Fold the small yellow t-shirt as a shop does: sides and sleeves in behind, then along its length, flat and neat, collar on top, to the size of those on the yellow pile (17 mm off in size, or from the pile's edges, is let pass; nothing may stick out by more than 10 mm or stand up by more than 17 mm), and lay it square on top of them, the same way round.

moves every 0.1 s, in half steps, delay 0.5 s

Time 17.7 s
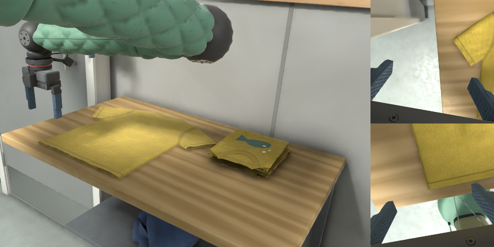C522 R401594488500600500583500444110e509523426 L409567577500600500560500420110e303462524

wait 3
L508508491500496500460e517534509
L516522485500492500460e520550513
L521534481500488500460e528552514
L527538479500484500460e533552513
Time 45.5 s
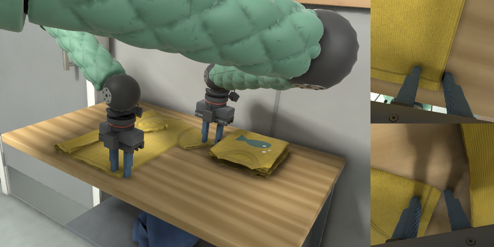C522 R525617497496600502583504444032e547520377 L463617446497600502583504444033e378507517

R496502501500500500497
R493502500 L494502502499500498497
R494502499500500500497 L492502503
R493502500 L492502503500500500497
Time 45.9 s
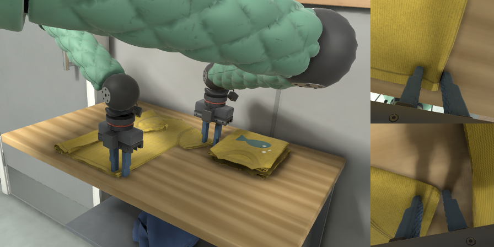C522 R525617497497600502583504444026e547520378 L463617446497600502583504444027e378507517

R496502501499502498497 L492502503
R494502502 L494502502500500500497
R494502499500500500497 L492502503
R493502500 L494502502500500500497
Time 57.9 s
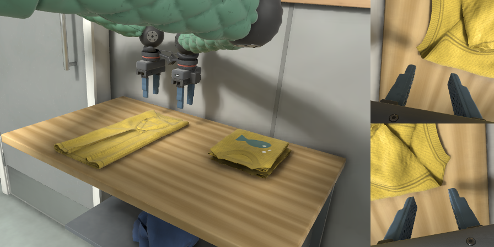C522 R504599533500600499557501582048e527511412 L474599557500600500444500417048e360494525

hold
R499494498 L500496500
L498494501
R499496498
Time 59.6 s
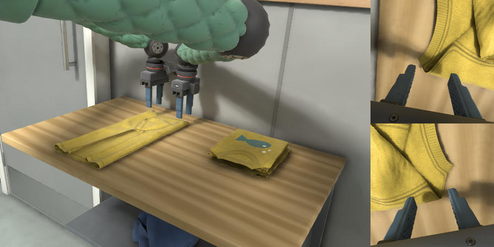C522 R504611535498600497556504583048e522519415 L476611558498600497444496417048e366504522

R500502497500500500500 L500500500
R500502497
L499500498500500500500
hold
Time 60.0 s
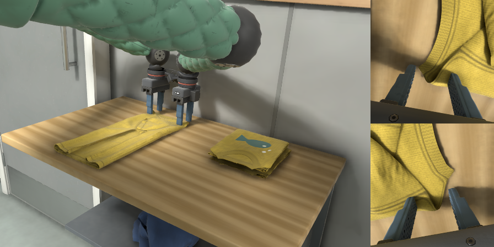C522 R505616535497600495556506583048e520522416 L477616559497600495444494417048e369507521

hold
R499500496500500500497 L498498497500500500497
R498500494
L496498495
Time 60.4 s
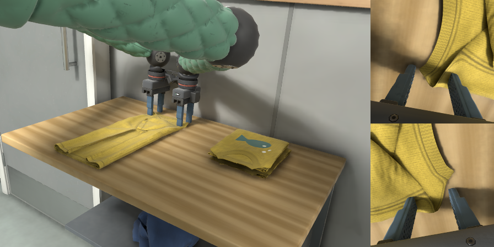C522 R505616535497600495556506583048e519523416 L477616559496600495444494417049e370507521

R498500494502500499497 L497498492502500499497
R497500492e484508515
R497500492500500500497e482508516 L496498495500500500497
L496498495
R496500495500500500497 L496498495500500500497
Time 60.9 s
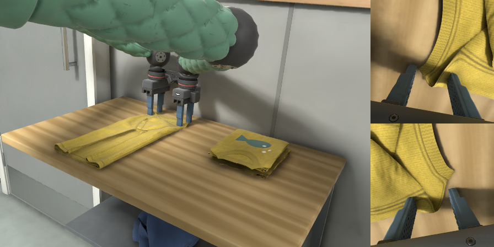C522 R504616535496600495556507583045e520523416 L477616559496600495444494417046e369507521

R495500494 L496498495
R497500492502500499497 L496498495502500499497
L497498492
R498500494501500502497 L497498492500500500497
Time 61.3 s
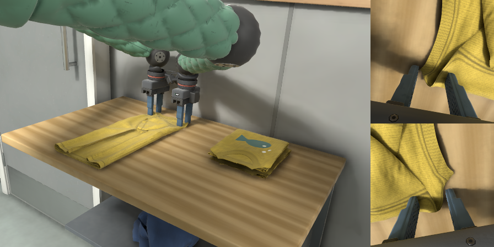C522 R504616534497600494556507583039e520522416 L476616558496600495444494417040e369507521

hold
R498500494500502500497 L498498494500500500497
R497500492 L497498492
R497500492502500499497 L495498494500500500497
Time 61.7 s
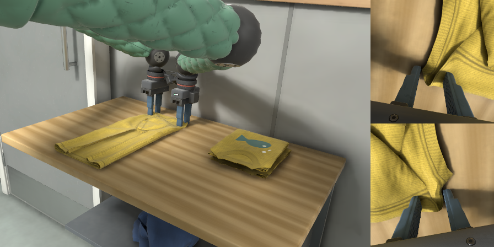C522 R504616534497600495556506583033e521522416 L476616557497600495444494417034e368507521

R495500494
R496500495500500500497 L498498494502500499497
R496500495 L498498494
R498500494500500500497 L496498495500500500497
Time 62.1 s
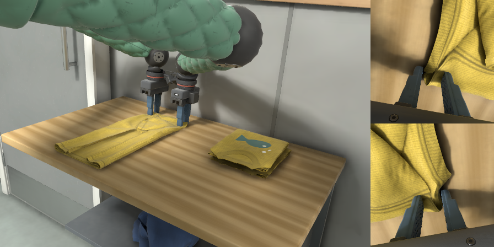C522 R503616533496600495556507582027e521522415 L475616557497600495444494417028e367506522

R497500492 L496498495
R497500492500500500497 L497498492500500500497
L497498492
R496500495500500500497 L497498492501502502497
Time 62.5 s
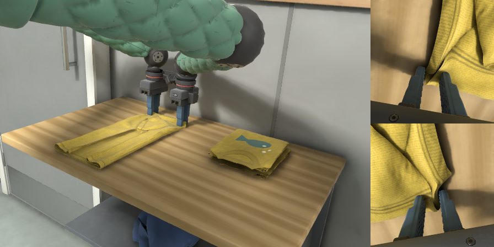C522 R503616533497600495556506582022e522522415 L475616556497600495444494417023e366506522

R495500494 L496498495
R497500492500500500497 L496498495500500500497
hold
R498500497502500499497 L498498497500500500497
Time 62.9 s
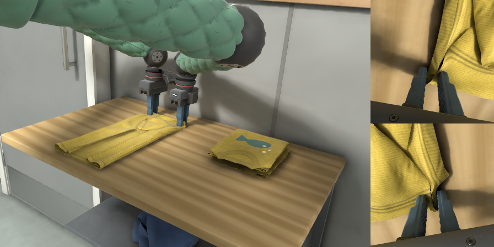C522 R502616532497600495556506582017e522522414 L474616555497600495444494417018e366506522

hold
R500500497500500500500 L500498497500500500497
hold
L499498498502500499497
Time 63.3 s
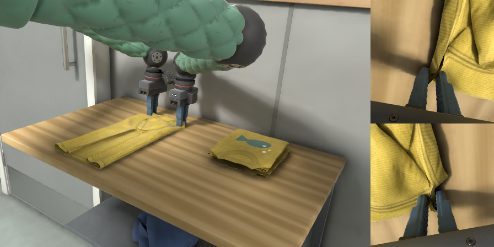C522 R502616531496600494556507582013e523522414 L474616555496600495444494418013e365506522

hold
hold
hold
R498486494502500499500 L498482497
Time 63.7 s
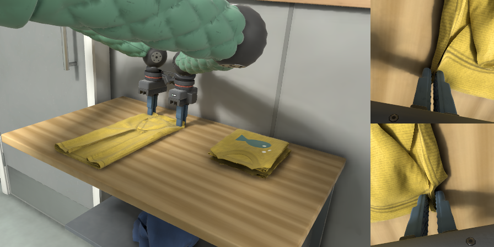C522 R502616531497600495556506583012e523522414 L474616554496600495444494418006e365506522

R495470491 L497464492503500500507
R494458489502500499497 L493452488e503484500
R492452486502500499500 L489450483502500499500e501478502
R489452483503500498497 L488448481502500499507
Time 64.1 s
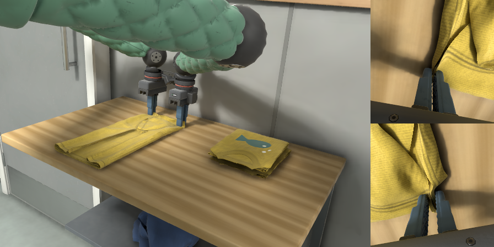C522 R502616531496600495556506583013e523522414 L474616555497600495444494418004e365506522

R488450481 L487446480502500499500
R486450478502500499500e506484498 L486446475502500499500
R482446476502500499500e510478493 L481442472502500499500
R478444469502500499500e513478487 L476438465502500499500
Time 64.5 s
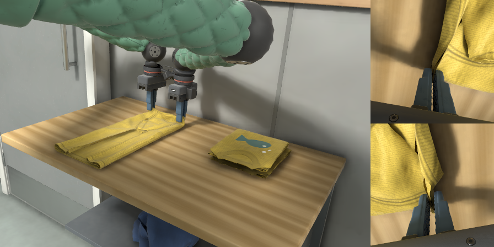C522 R501609530497600496556505583009e526518411 L473609553497600497444496417004e361499524

R476440463502500499500e515478486 L472434461502500499500
R472442461503500500500 L473438458503500498500
R475448461503500498500 L473444458
R474454462503500498500 L473452458502500499500e481478502
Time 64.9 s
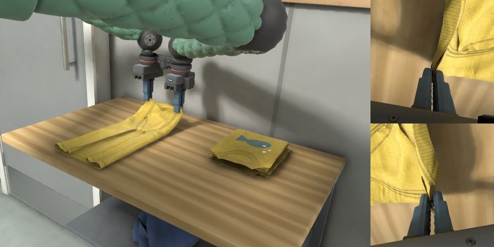C522 R498600526499600498556503583007e531512407 L470598548498600498444498417004e355492526

R474462462503500498500 L471458459503500498500
R474466459 L471462459503500498500
R474466459503500498500e509490488 L470464458503500498500
R474472459503500498500e509486488 L472470456504500499500
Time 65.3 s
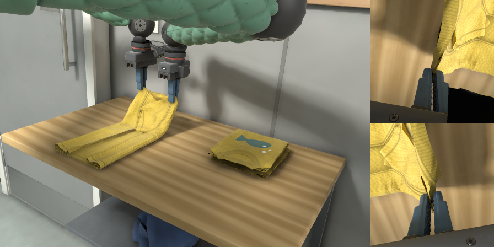C522 R493588518500600500556500583007e536506401 L464586540500600500444500417004e346483528

R472476461503500498500 L472474456506500498500
R475480461505500496500 L472478456505500496500
R474480462506500498500 L471480459505500496500e483492501
R474484462506500498500 L472484461505500496500e487492500
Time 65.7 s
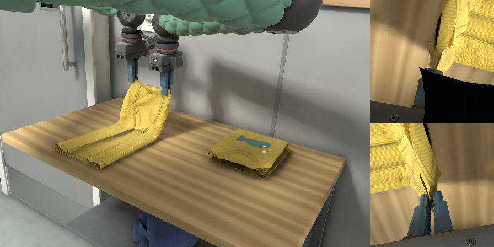C522 R488581511502600502556497583007e540502396 L458578532502600502444503417004e338477528

R476486463506500495500 L474484462505500496500e487494500
R476490463506500495500 L474490459506500495500e487498500
R475492464506500495500 L474492459509500495500
R475498464508500494500 L474498459509500495500
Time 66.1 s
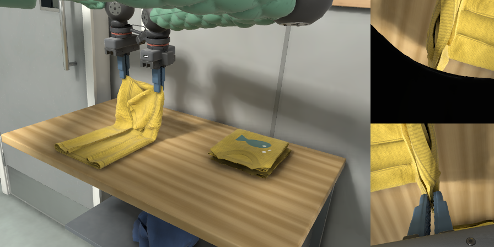C522 R482577503504600506556493583007e543499392 L452574524504600506444508418004e332473528

R476504463510500493500 L472502461508500494500
R475510461511500494500 L474510459508500494500
R475516461511500494500 L474516459510500493500
R475518464510500493500 L474520459512500493500
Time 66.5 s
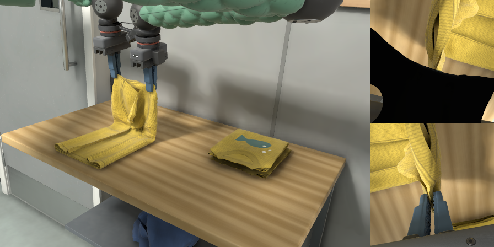C522 R477575496507599511555487582007e545498388 L447572516508599511444514418004e326470528

R476520465511500491500 L472522461512500493500e497516502
R475524464514500492500 L471528459512500493500e504518502
R475528461514500492500 L471532459513500490500
R475532461513500490500e499524498 L474536459513500490500
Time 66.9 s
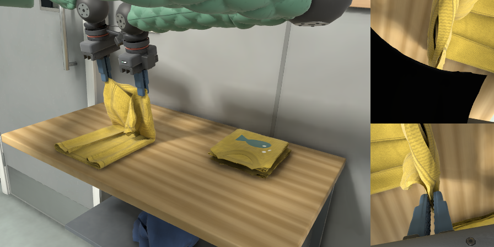C522 R472578488512598518555478581007e547499385 L442574508512598518445521419004e322471528

R474536462513500490500e495526504 L474540459514500492500
R475538464513500490500 L474540459514500492500
R478538464514500492500 L475540461514500492500
R478536464514500492500 L475540464513500490500
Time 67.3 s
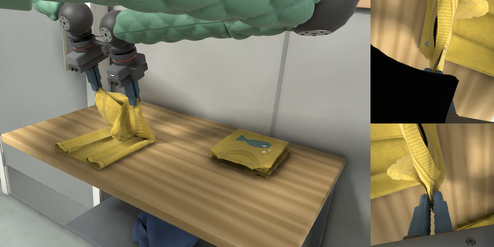C522 R467583481518595527553468579007e547503383 L436580500518595526447532422004e320474528

R478536464514502492500 L475540464514500489500
R476536465514500489500e495528504 L475540464515500491500e511550501
R478536469514500489500e489538506 L478540464515500491500e516548501
R480534470513500490500e488542504 L479536466514500492500
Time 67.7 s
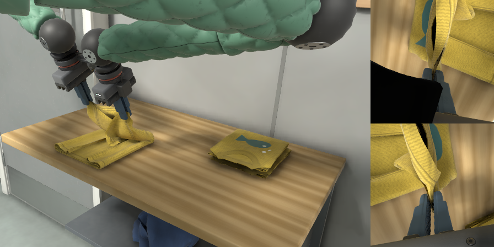C522 R462591474524591535551458575007e546509383 L431589493524591535449542425004e320482529

R480536470513500490500e488546504 L480538467514500492500
R482528473514500492500e488536504 L481532472513500490500e494568495
R483528475512500493500 L482530473511500491500e478582491
R486524478510500493500 L483526478510500493500e483568491
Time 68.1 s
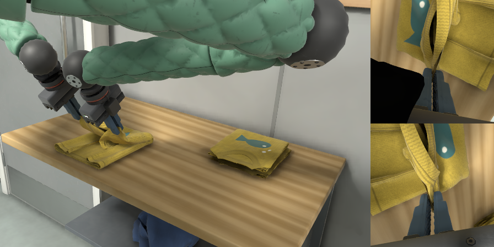C522 R457598468530585544547447570007e545515383 L426597486530585544452553430004e321492529

R488520481508500494500 L487522480511500494500e496546495
R491516485506500495500 L489518483e505528496
R493512488505500496500 L492516486504500499500
R495506491 L495510491502500499500
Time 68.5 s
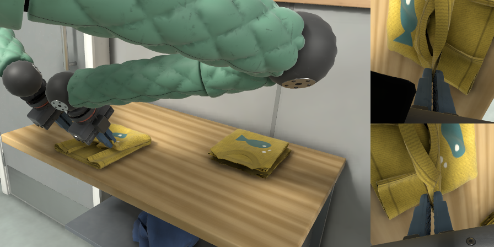C522 R454606462535579551544438565007e542524384 L422605480535579551456562435004e320506528

R497504492 L497506492502500499500
L498502494
hold
R500498497
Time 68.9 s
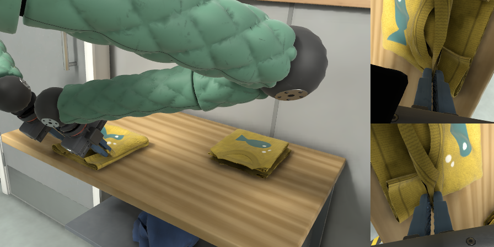C522 R451610460537575555542434562007e541528385 L419609477537575555458566438004e320513527

hold
hold
hold
hold
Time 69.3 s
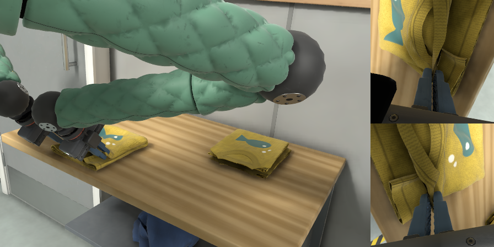C522 R451611459538575555542433562007e540529385 L419610476537574555458567438004e320515527

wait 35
R496494495 L496494495
R495490491 L491490492
R493490488 L490490490
R493494488 L491494489
R491496489 L494496489
R494498489 L495498491
R494502489 L494500492
R494504489 L494502492e486518495
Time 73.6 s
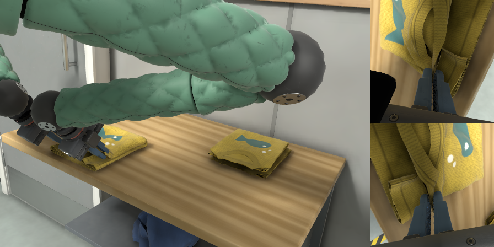C522 R451610458538575555542433562007e540529384 L418610475537574555458567438004e319515527

hold
R499498496 L498500497
hold
hold
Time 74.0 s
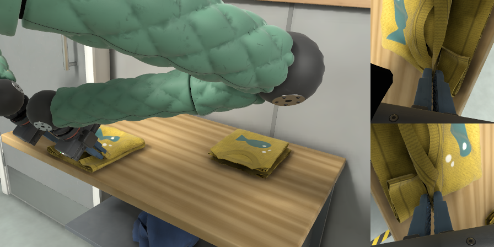C522 R449609456537575555542433562007e540530384 L417609474537574555458567438004e319516526

R500498497
hold
L500498497
R499500496
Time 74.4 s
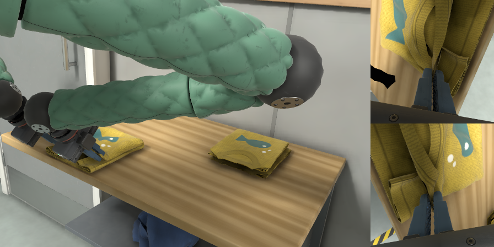C522 R449610455538575555542433562007e540531384 L416610473538574555458567439004e317518526

hold
hold
hold
hold
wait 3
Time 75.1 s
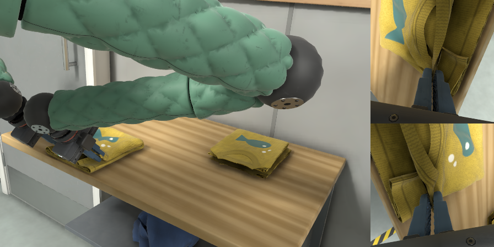C522 R449610455538575555542433562007e540531384 L416610473537574555458567438004e317518526

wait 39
R504486505498500501500 L504486502498500501500
R509476511497500502500 L507476510495500504500
R512470516494500505500 L512468516494500505500
R512470516492500506500e512466499 L515466519494500505500
R513468517492500506500e512464499 L515464519492500506500
R515466519492500506500e512466496 L516462521489500506500
R517464522490500507500e512462496 L518460524489500506500
R518462524489500509500 L519460525490500507500
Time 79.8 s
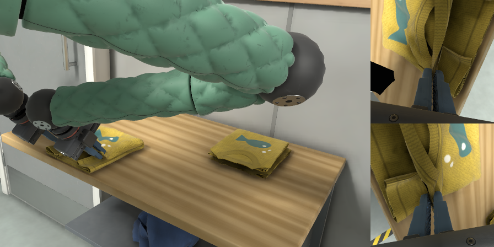C522 R450608457537576554542435563007e541528384 L417607475536576554457565437004e316514527

R519460525487500510500 L522456529489500509500
R521458527487500510500 L523454530486500511500
R522460529486500508500 L524454532485500509500e498444504
R523458530486500508500 L524454535485500509500
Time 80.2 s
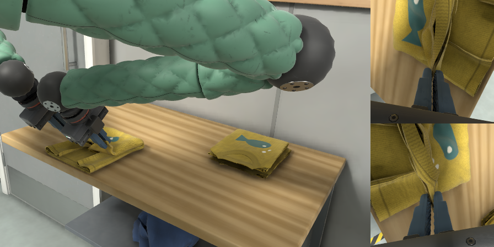C522 R453601461533581549545441567007e544520383 L420600479533581548455558433004e314505528

R522456531486500511500 L523452533487500510500
R522454531486502511500 L526450533487500510500
R522456531487500510500 L526452533487500510500
R523458530486500508500e500468507 L526452533487500510500
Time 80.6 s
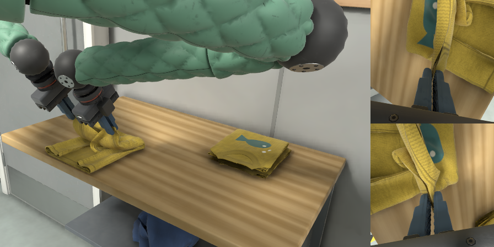C522 R457594467527587541549451572007e546512382 L425592486527587541451549428004e313495529

R523458530486500508500e500470507 L524454535487500510500
R522458531487500510500e499474508 L526456533486500508500
R523464533489500509500e497482510 L526460533488500507500
R525462536490500507500e494480515 L525460536490500507500
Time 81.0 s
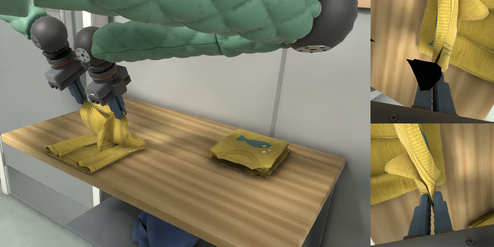C522 R461585474521593531552462576007e547505382 L430583494522592532448538424004e313485529

R526464533489500506500 L525462536490500507500
R524468532490500507500 L524466535492500506500
R519474525494500505500 L519474525494500505500
R512482516497500502500 L512482516495500504500
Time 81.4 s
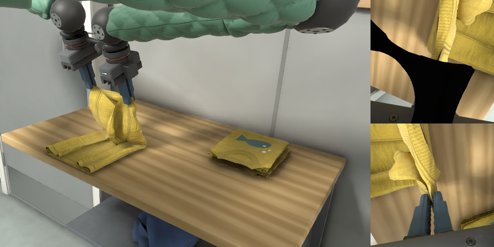C522 R466577481515596523554473580006e547499383 L435574501516596523446527420004e314479528

R504492502 L504492502498500501500e516498501
R495498491502500499500 L497498492502500499500
R488504481503500498500 L488504481505500496500
R485508477505500496500 L483508475505500496500
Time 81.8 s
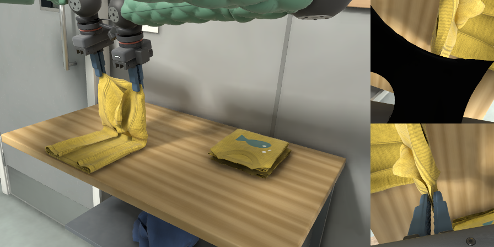C522 R471571488510598516555481581006e547495385 L440567509511598516445520419004e317476528

R484512472508500494500 L481514469508500497500
R480516467510500493500 L481518469509500495500
R478522464512500493500 L478524464512500493500
R475526461514500492500 L474528459514500489500
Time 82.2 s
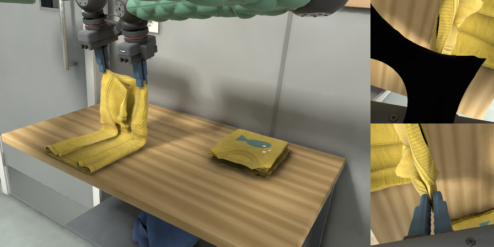C522 R472570489510598515555481581006e547495385 L441566509511598515445519419004e317475528

R475528461514500492500e499520498 L473532458514500489500e498526501
R475532461514500489500 L473534458515500491500
R476530465514500489500 L475534461515500491500
R476534465513500490500 L476536463514500492500
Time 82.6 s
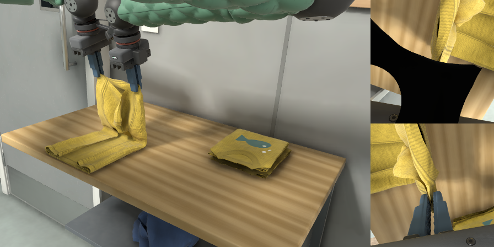C522 R468573483515597521554474580006e547498383 L437570504514597521445525420004e315477528

R480534467514500492500 L478538464513500490500
R480536467514500492500 L478538464513500490500
R480534467513500490500 L476538465514500492500
R480534467513500490500 L478538464514500492500e513542500
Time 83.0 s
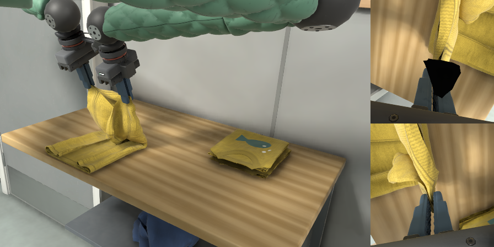C522 R463580476521593531552462577006e547502383 L432577496521593531448538424004e313483528

R479536466513500490500 L476540463514500492500
R479536466514500492500 L478540464513500490500
R476538465514500492500e489536509 L476542463513500490500
R479536466511500491500e487534510 L475540464512500493500
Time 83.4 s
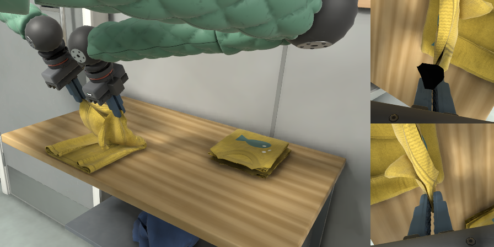C522 R458587470527588540550452573006e546509383 L427585489527588540451548427004e313491529

R478534469510500493500 L478538464511500494500
R481532469508500494500 L480534467508500494500
R484528472506500495500 L481530469506500495500e512534496
R485526474505500496500 L481528472506500498500
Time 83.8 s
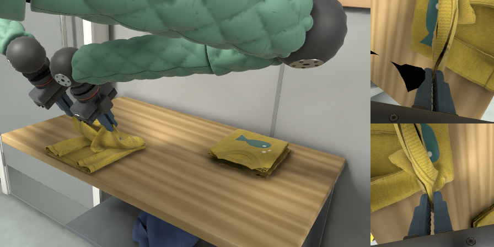C522 R454595463532582548546443568006e544517384 L422594482533582547454558432004e315502528

R486522475505500496500 L485526474504500499500
R487522477 L486522478503500498500
R487518480 L487520480
R489516483502500499500 L488516481502500499500
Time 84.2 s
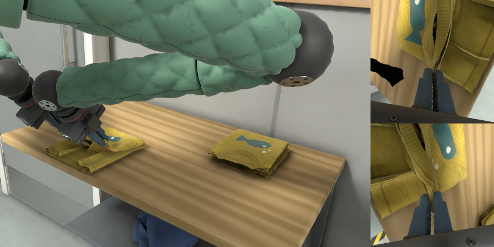C522 R450602457536577553543436564006e542525385 L417602475536577553457564436004e317511527

R493508488 L493508488
hold
L500498497
hold
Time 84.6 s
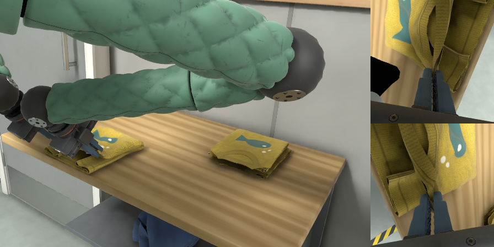C522 R447608453537575555542434562006e540530385 L414607470538575555458567438004e318517526

hold
hold
hold
hold
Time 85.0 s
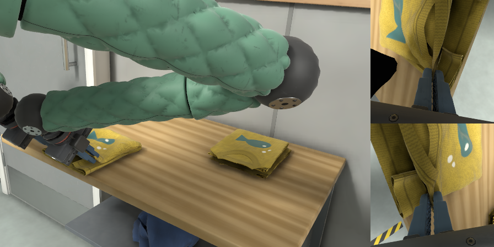C522 R446609451538575555542433562006e539532385 L413609469538574555458567439004e318519526

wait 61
R498500494497500502518 L498498494497500502518
R495502491494500505500e503494498 L495500491494500505500
R493502488489500509500e505490496 L493500488489500509500
R492500486487500510500e506488495 L492500486486500511500
R491502485483500513500 L491500485481500512500
R489504483478500514500 L489502483480500513500
R488502481477500515500 L488502481477500515500e498472504
R487502480475500517500 L489500479475500517500
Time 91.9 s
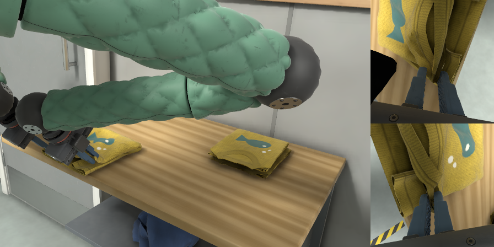C522 R445610450536577553543436564024e540531385 L412610468536577553457564436022e318518526

R486500475478500517500 L487498477475500517500
R484500472479500516500 L485500477478500517500
R482498471480500513500 L483500475481500515500
R482498471480500513500 L483498475481500512500
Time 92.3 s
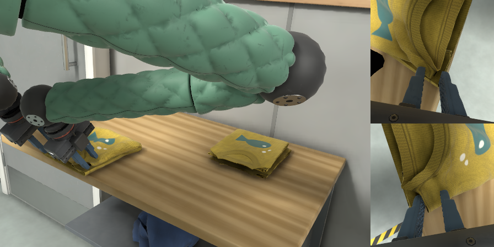C522 R443611447528586541548450572024e541529383 L410610465529586542451551429022e316514527

R486500475481500512500e506492495 L484498479481500512500
R490494480484500512500e506488495 L486494485484500512500
R495470484484500512500 L488472491484500512500
R503442485483500511500 L492446499484500512500e486448505
